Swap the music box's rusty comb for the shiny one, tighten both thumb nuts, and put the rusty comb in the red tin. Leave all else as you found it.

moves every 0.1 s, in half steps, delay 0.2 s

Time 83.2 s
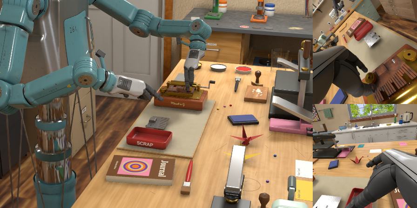C521 R493641631533565568592494461072t515488623i516606624m506544575e388639617 L535664721500600500524500597021t515478624i515429625m507457574e488618786

Lt500497500i500503500
Lt500495500i500505500
Li500505500
Lt500496500i500506500
Lt500496500i500506500
Lt500496500i500501500
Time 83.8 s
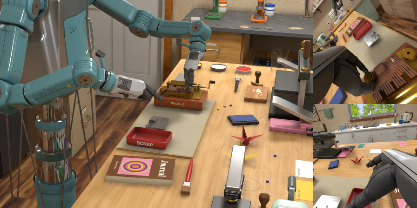C521 R493641631533565568592494461072t515488623i516606624m506544575e388639617 L535664721500600500524500597013t515474624i515434626m507457574e488618786

Lt500499500i500504499
Lt501496499i501507498m500500499
Lt501492498i502512497m500500497
Lt501490497i502512496
Li502513497m500500497
L498500501i502512497m500500497
Lt501490498m500500497
Lm500500497
hold
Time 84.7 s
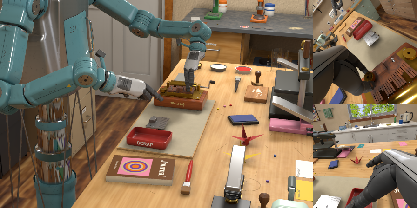C521 R494641631533565568592494461072t515488623i516606624m506544575e388639617 L535664721500600500524500597011t515472624i515436626m507456570e488618786

Lm500500497
hold
Lm500500497
hold
hold
Lt501495499i501505499m500500502
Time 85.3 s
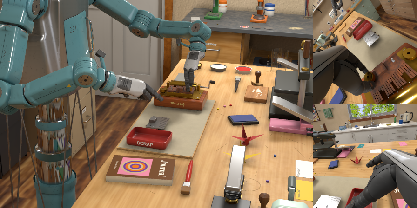C521 R494641631533565568592494461072t515488623i516606624m506544575e388639617 L535664721500600500524500597011t515472624i515436626m507456564e488618786

Lt500504500i500496500m500500503
Lt498505500i501496500m500500504
Lt493503500i507498500m500500503
Lt487498500i512502500m500500503
Lt486493500i514506500
Lt490492500i509508500m500500502
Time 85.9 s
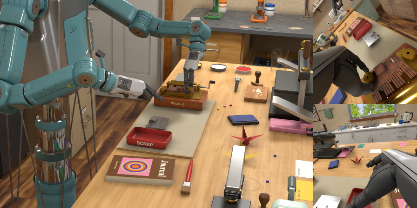C521 R493641631533565568592494461072t515488623i516606624m506544575e388639617 L535664721500600500524500597016t508475624i522433626m507456569e488619786

Lt499491500i502509499
Lt506489499i495511497
Lt510488499i493513497m500500501
Lt510494500i495508498
Lt510494499i495508497
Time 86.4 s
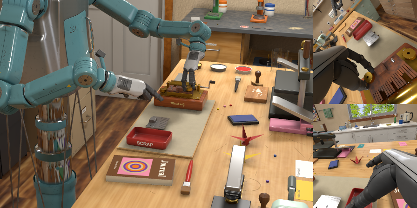C521 R493641631533565568592494461072t515488623i516606624m506544575e388639617 L535664721500600500524500597001t501465624i529442626m507456571e488618786

Lt510494499i494508497
Lt511494498i494508496
Lt511493497i493508496m500500501
Lt512492497i493508496
Lt512491497i494510496
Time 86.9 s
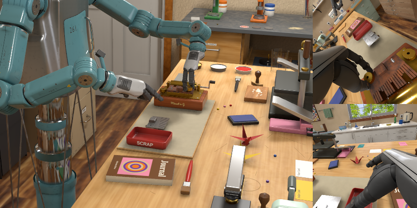C521 R493641631533565568592494461072t515488623i516606624m506544575e388639617 L535664721500600500524500597006t506469624i524439626m507456572e488618786

Lt511489497i496511497
hold
Lt504501500i498499500
Lt502504500i498496500
Lt501505500
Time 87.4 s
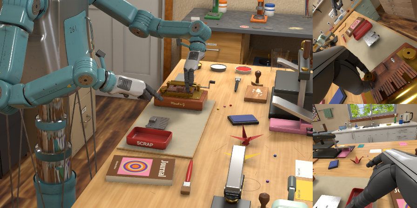C521 R494641631533565568592494461072t515488623i516606624m506544575e388639617 L535664721500600500524500597011t515472625i516435626m507456572e488618786

Lt496503500i504498500
Lt489500500i511501500
Lt484495500i514505500
Lt486492499i513507499
Lt494491500i505508499
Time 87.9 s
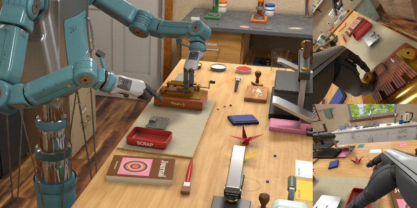C521 R493641631533565568592494461072t515488623i516606624m506544575e388639617 L535664721500600500524500597015t506475625i525434626m507456572e488618786

Lt503489499i498510498
Lt509488499i493512497
Lt510493500
Lt510494500i495508498
Lt510494499i495508497
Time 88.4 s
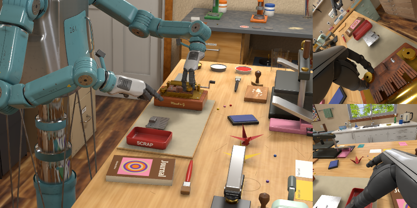C521 R493641631533565568592494461072t515488623i516606624m506544575e388639617 L535664721500600500524500597001t502465624i528442626m507456572e488618786

Lt510494498i494508496
Lt511493497i493508496
Lt512492497i493508496
Lt512491497i494509496
Lt511490497i495510497
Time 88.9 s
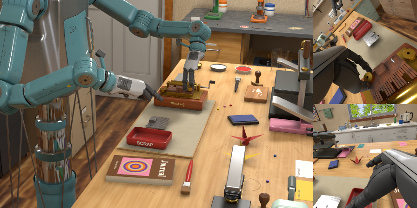C521 R493641631533565568592494461072t515488623i516606624m506544575e388639617 L535664721500600500524500597007t507470624i522438626m507456572e488619786

Lt509489497
Lt505501500i497499500
Lt503503500i498497500
Lt502505500i499496500
Lt498504500i501497500
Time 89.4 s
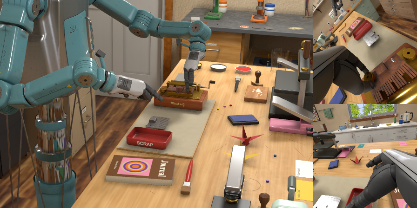C521 R493641631533565568592494461072t515488623i516606624m506544575e388639617 L535664721500600500524500597012t516473625i515434626m507456572e488618786

Lt491501500i508499500
Lt485496500i513503500
Lt484492500i514507500
Lt491492499i509508499
Lt500490499i501509498
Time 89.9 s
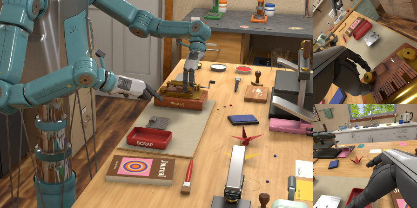C521 R493641631533565568592494461072t515488623i516606624m506544575e388639617 L535664721500600500524500597012t502473625i528435626m507456572e488618786

Lt507489499i495511497
Lt509489499i493512497
Lt509494500i494508498
Lt510494500
Lt510494499i494507497
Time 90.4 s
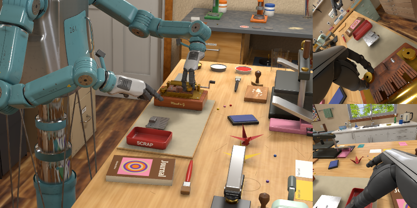C521 R493641631533565568592494461072t515488623i516606624m506544575e388639617 L535664721500600500524500597001t502465624i528442626m507456572e488618786

Lt511493498i494507497
Lt512492497i494508496
Lt512491497i494509496
Lt511490497i494510497
Lt510489497
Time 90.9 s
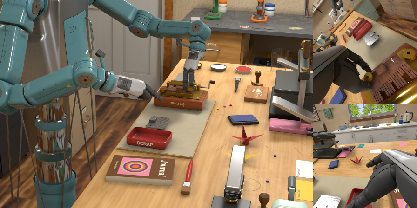C521 R493641631533565568592494461072t515488623i516606624m506544575e388639617 L535664721500600500524500597008t509470625i521438626m507456572e488618786

hold
Lt503502500i498498500
Lt502505499i499496499
Lt500505499i499496499
Lt494503500i505498500
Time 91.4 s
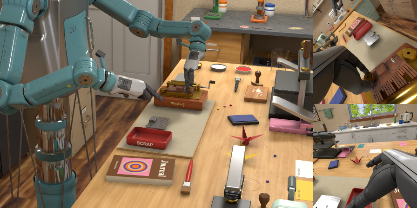C521 R493641631533565568592494461072t515488623i516606624m506544575e388639617 L535664721500600500524500597013t516473625i515434626m507456572e488618786

Lt487499500i511501500
Lt484494500i515506500
Lt488491500i512508500
Lt496491500i504508500
Lt504489499i496510498
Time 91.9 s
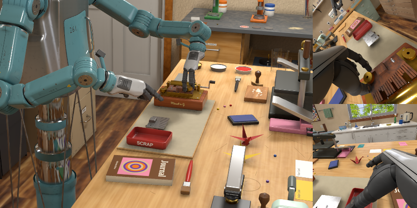C521 R493641631533565568592494461072t515488623i516606624m506544575e388639617 L535664721500600500524500597010t500472625i530437626m507456572e488618786

Lt509488499i493512497
Lt510493500i495509498
Li495508497
Lt510494499i494507497
Lt511494498i494507496
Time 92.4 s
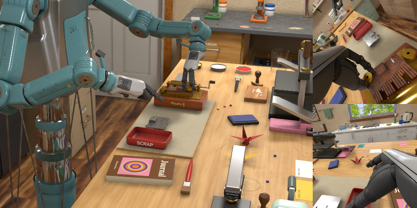C521 R493641631533565568592494461072t515488623i516606624m506544575e388639617 L535664721500600500524500597002t503466625i528442626m507456572e488618786

Lt511493497i493508496
Lt511492497i493509496
Lt511491497i494510497
Lt510489497i496511497
Lt509488497
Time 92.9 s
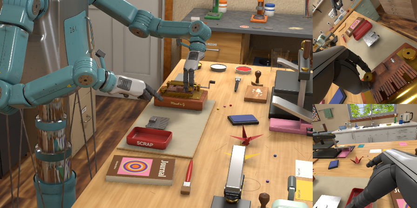C521 R493641631533565568592494461072t515488623i516606624m506544575e388639617 L535664721500600500524500597009t511471625i519437626m507456572e488619786

Lt504501500i498499500
Lt502504500i499496500
Lt501505499i499495499
Lt497504499i502497499
Lt490500500i509500500
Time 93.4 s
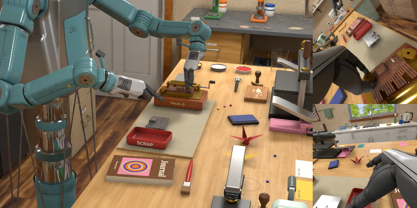C521 R493641631533565568592494461072t515488623i516606624m506544575e388639617 L535664721500600500524500597015t516474625i515433626m507456572e488618786

Lt484495500i514505500
Lt485492500i514508500
Lt492491500i507508500
Lt502490500i499509499
Lt508488499i493512497
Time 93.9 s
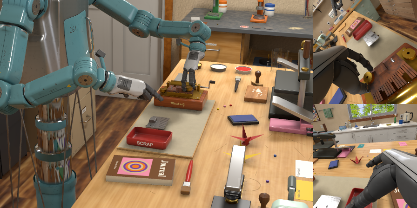C521 R493641631533565568592494461072t515488623i516606624m506544575e388639617 L535664721500600500524500597007t499470624i532439626m507456572e488618786

Lt509489499i493511497
Lt510494499i495508497
Li495508497
Lt511494499i494507497
Lt511493498i494508496
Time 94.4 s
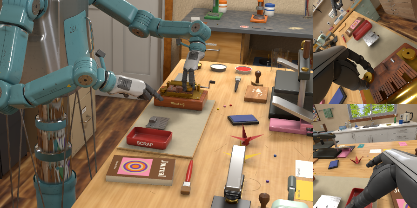C521 R493641631533565568592494461072t515488623i516606624m506544575e388639617 L535664721500600500524500597002t503466625i528441626m507456572e488618786

Lt512492497i494508496
Lt512491497i494509496
Lt511490497i494510497
Lt510489497
hold
